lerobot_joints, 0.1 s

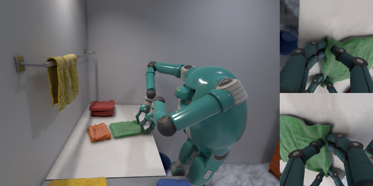R joints 85 69 -110 130 39 -47 -90, 372 -193 799, 32 18 -93, -92 -18 -35, 2, tips 0 -12 147, 12 8 146, -12 7 148. L joints 67 15 -75 106 -141 95 111, 350 -74 800, 32 -5 -94, 93 21 31, 7, tips 0 18 147, 12 -7 147, -12 -6 148. Torso joints 477. Base. Camera 519 855 1356, -12 -95 -29, -99 10 6
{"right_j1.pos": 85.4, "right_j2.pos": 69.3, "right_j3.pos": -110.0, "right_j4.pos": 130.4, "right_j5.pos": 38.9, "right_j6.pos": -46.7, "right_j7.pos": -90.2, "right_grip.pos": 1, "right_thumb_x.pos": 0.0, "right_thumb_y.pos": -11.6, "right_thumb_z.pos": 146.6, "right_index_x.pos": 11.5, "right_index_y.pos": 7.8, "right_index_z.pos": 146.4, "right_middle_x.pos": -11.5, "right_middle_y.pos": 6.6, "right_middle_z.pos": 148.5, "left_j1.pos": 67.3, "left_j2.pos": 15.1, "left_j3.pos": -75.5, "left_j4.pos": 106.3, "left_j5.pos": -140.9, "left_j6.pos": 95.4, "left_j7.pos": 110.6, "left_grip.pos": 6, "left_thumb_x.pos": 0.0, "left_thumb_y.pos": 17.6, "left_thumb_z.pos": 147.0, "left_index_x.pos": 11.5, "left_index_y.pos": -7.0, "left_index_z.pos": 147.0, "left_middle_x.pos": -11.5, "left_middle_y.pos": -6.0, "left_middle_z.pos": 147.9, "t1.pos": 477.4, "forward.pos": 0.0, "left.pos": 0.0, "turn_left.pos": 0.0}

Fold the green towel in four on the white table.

{"right_j1.pos": 85.3, "right_j2.pos": 69.3, "right_j3.pos": -110.0, "right_j4.pos": 130.1, "right_j5.pos": 38.8, "right_j6.pos": -46.5, "right_j7.pos": -90.2, "right_grip.pos": 0, "right_thumb_x.pos": 0.0, "right_thumb_y.pos": -8.8, "right_thumb_z.pos": 145.2, "right_index_x.pos": 11.5, "right_index_y.pos": 2.8, "right_index_z.pos": 146.5, "right_middle_x.pos": -11.5, "right_middle_y.pos": 4.7, "right_middle_z.pos": 147.0, "left_j1.pos": 67.2, "left_j2.pos": 15.2, "left_j3.pos": -75.6, "left_j4.pos": 106.1, "left_j5.pos": -141.1, "left_j6.pos": 95.1, "left_j7.pos": 110.5, "left_grip.pos": 0, "left_thumb_x.pos": 0.0, "left_thumb_y.pos": -1.3, "left_thumb_z.pos": 138.0, "left_index_x.pos": 11.5, "left_index_y.pos": 4.6, "left_index_z.pos": 141.1, "left_middle_x.pos": -11.5, "left_middle_y.pos": 9.0, "left_middle_z.pos": 140.4, "t1.pos": 477.1, "forward.pos": -0.1, "left.pos": 0.0, "turn_left.pos": 0.0}
